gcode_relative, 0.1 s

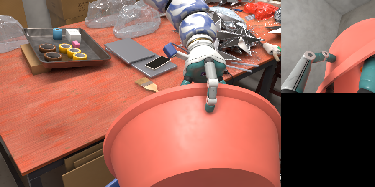R 572 -865 499, -53 -76 -37, 20 32 -93, 72, tips 0 11 127, 46 38 146, -46 38 145. Camera 177 -1171 863, 49 67 -56, 80 -59 0

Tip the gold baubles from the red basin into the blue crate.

G91 G1 X7.5 Y9.2 Z-0.8 A-2.2 B1.5 C-0.1 S71.8
